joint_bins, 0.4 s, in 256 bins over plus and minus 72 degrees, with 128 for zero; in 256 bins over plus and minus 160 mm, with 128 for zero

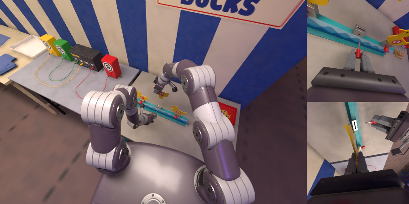R joints -29 63 -10 78 -155 -39 112, 525 132 266, 4 32 -94, -98 19 2, 7. L joints 4 32 87 66 148 53 24, 422 122 100, 64 -38 -66, -18 -92 35, 19. Torso joints 923. Base. Camera 11 20 935, 53 14 -84, 25 -97 0

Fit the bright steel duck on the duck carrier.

127 143 133 117 134 137 122 0 128 128 128 128 128 128 128 0 128 128 128 128
